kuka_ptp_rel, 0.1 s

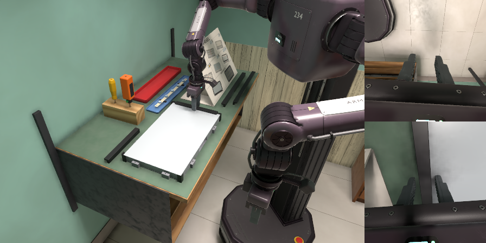R joints 85 63 -122 114 -57 -16 0, 352 -278 47, 0 0 -100, 68 74 -1, 35. L joints 102 75 -117 103 -74 -1 71, 423 400 153, 0 0 -100, 72 69 0, 35. Torso joints 867. Base. Camera 723 747 755, -23 -77 -59, -96 29 -1

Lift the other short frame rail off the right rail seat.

R: GRIP(0.0)
